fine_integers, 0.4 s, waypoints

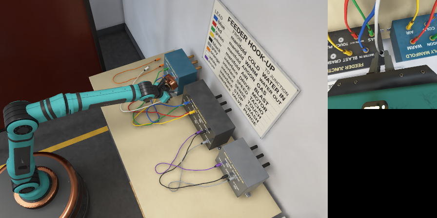R 957 -212 163, 76 -8 -64, 11 99 0, 12. Camera 374 -826 1352, 34 40 -85, 79 -62 3
95710,-21206,16303,1255,22672,-519,1205

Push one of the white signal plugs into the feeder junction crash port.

91818,-35943,16303,1532,22677,-734,46
